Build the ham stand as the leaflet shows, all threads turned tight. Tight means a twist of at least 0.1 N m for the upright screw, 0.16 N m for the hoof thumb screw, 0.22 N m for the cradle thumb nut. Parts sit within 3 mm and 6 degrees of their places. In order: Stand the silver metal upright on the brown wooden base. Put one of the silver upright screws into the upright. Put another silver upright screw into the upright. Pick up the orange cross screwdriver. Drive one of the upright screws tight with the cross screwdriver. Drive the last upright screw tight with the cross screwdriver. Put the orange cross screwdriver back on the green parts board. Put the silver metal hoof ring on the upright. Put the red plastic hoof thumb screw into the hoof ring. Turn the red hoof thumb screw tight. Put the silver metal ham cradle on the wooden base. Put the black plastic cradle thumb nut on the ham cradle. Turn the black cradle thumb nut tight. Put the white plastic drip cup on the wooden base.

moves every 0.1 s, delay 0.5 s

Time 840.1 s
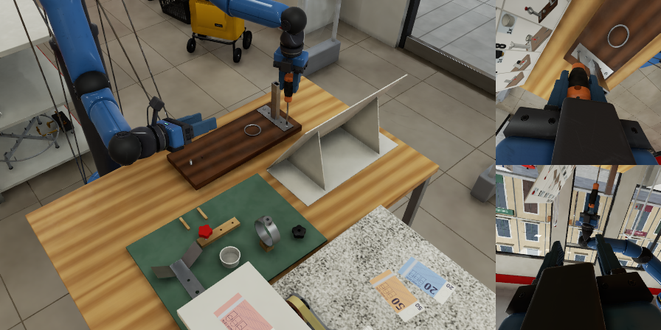C546 R475692476577518561437535569056e393690511 L534720545500600499402501520033e473659598

L500500499500442500500
L500500500500442500500
L500499500500442500500
L500499500500442500500
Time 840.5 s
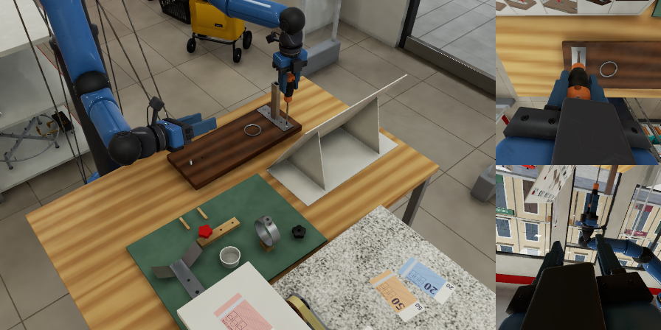C546 R475692476577518561437535569056e393690511 L534720545501600500423501436033e473659598

L500499500500442499500
L501499500500443499500
L501500500500447500500
L500503500499467500500
